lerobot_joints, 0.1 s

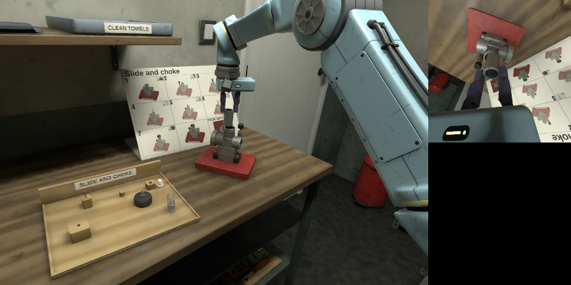R joints 12 42 -3 64 -24 88 -11, 664 -145 196, 0 0 -100, 49 87 0, 26. Torso joints 509. Base. Camera 126 350 420, 69 -59 -42, -63 -77 6
{"j1.pos": 12.1, "j2.pos": 41.6, "j3.pos": -2.6, "j4.pos": 64.1, "j5.pos": -24.4, "j6.pos": 88.5, "j7.pos": -11.2, "grip.pos": 37, "t1.pos": 509.2, "forward.pos": 0.0, "left.pos": 0.0, "turn_left.pos": 0.0}

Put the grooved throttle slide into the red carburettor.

{"j1.pos": 12.7, "j2.pos": 42.1, "j3.pos": -2.7, "j4.pos": 63.1, "j5.pos": -24.9, "j6.pos": 88.7, "j7.pos": -12.5, "grip.pos": 0, "t1.pos": 509.2, "forward.pos": 0.0, "left.pos": 0.1, "turn_left.pos": 0.0}
